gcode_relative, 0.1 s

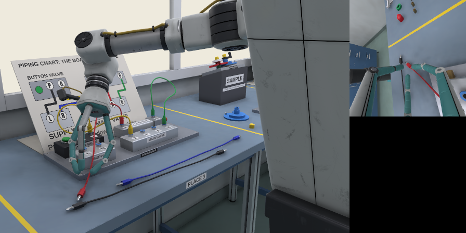R 575 -29 855, -46 46 -76, 53 -54 -65, 26, tips 0 -19 200, 17 9 200, -17 10 200. Base. Camera -70 268 1187, 71 -64 -29, -67 -75 1

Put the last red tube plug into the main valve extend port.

G91 G1 X-4.1 Y3.9 Z-6.6 A-0.1 B-0.1 C-0.4 S26.3
